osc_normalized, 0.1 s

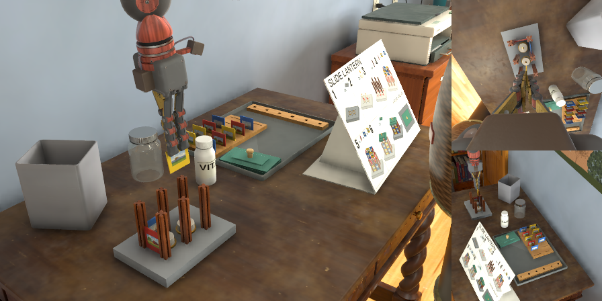R 690 280 229, -6 -11 -99, 85 -52 1, 2. Base. Camera 350 1041 629, 27 -85 -45, -96 -28 -3

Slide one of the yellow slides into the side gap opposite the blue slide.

[-0.015, 0.125, -0.028, -0.004, 0.007, 0.086, 1.00, 0.000, 0.000, 0.000]
